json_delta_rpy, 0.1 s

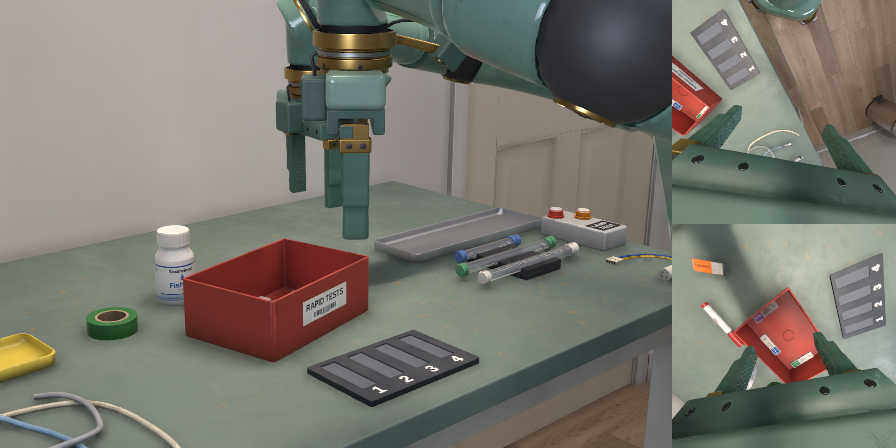R 568 -232 167, -1 0 -100, -52 85 0, 78. L 528 101 236, 0 0 -100, 0 100 0, 110. Camera 546 891 449, 0 -96 -28, -100 0 0

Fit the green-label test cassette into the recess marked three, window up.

{"right": {"position": {"x": 13.7, "y": 14.9, "z": -9.3}, "rotation": {"roll": -0.4, "pitch": 0.2, "yaw": 3.8}}, "left": {"position": {"x": 1.2, "y": 7.1, "z": 0.9}}}
